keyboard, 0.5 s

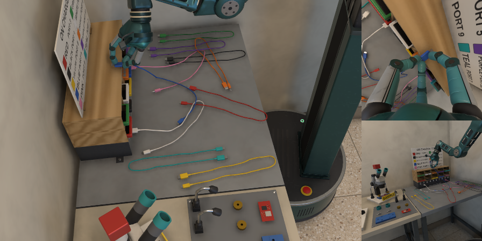R -224 832 901, -47 88 -4, -52 -24 82, 12, tips 0 -11 153, 22 13 156, -5 3 151. Base. Camera 1058, -5 78 62, 100 6 0

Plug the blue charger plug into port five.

> d1 f8 w2 x12
